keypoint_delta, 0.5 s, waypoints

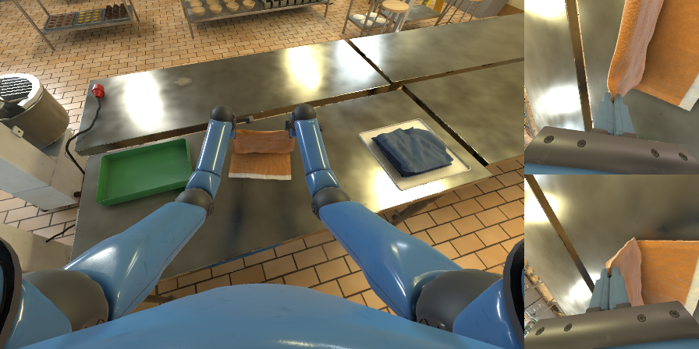R 132 678 662, -3 86 51, 1 51 -86, 5. L -131 680 661, 0 85 52, 0 52 -85, 5. Base. Head 0 57. Camera 855, 0 84 54, 100 0 0

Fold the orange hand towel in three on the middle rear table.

R493516518501503496501498504 L493516525501498502502503494 B500500500 E500500
